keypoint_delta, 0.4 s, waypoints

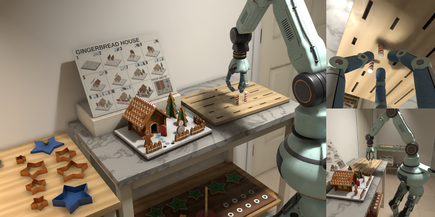R 314 667 1550, -1 100 0, -49 0 87, 28, tips 0 -22 146, 19 11 147, -19 11 146. Camera 1628, -2 44 90, 100 5 0

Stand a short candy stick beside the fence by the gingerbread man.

R500531500498499504503499496t500500500i499499500m500500500
